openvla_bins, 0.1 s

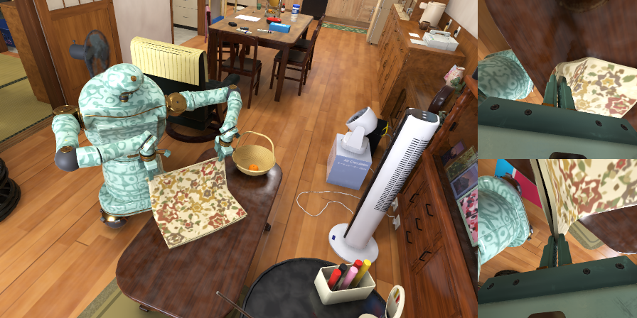R -413 84 1342, -11 76 64, 51 60 -61, 5. L -101 -4 1519, -25 65 72, 47 73 -49, 4. Camera 1598, 9 -78 -62

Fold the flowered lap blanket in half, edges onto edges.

130 131 126 128 128 128 0 130 131 126 128 128 128 0
